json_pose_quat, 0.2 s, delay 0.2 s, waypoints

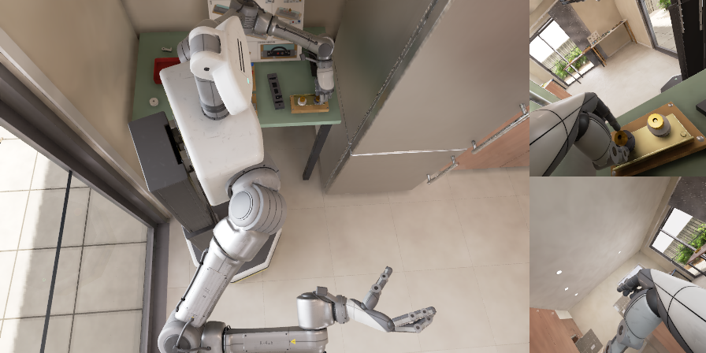R 312 -531 470, 96 24 13, 18 -91 37, 104, tips 9 -10 133, 25 112 135, 7 113 135, -11 113 131. L 558 258 57, 1 0 -100, 18 98 0, 18, tips 15 -27 134, 16 -75 136, 7 -47 80, -11 -43 71. Base. Camera -22 -415 1263, 16 32 -93, 92 -39 2
{"right": {"position": [0.312, -0.531, 0.470], "rotation": [0.051, 0.626, 0.202, 0.751], "gripper": 0.104, "thumb": [0.009, -0.010, 0.133], "index": [0.025, 0.112, 0.135], "middle": [0.007, 0.113, 0.135], "ring": [-0.011, 0.113, 0.131]}, "left": {"position": [0.558, 0.258, 0.057], "rotation": [0.003, 0.090, 0.996, 0.001], "gripper": 0.018, "thumb": [0.015, -0.027, 0.134], "index": [0.016, -0.075, 0.136], "middle": [0.007, -0.047, 0.080], "ring": [-0.011, -0.043, 0.071]}, "base": [0.000, 0.000, 0.000]}

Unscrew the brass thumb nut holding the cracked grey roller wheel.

{"right": {"position": [0.313, -0.531, 0.470]}, "left": {"rotation": [0.001, 0.089, 0.996, 0.001], "gripper": 0.010, "thumb": [0.016, -0.031, 0.134], "index": [0.016, -0.068, 0.136]}}
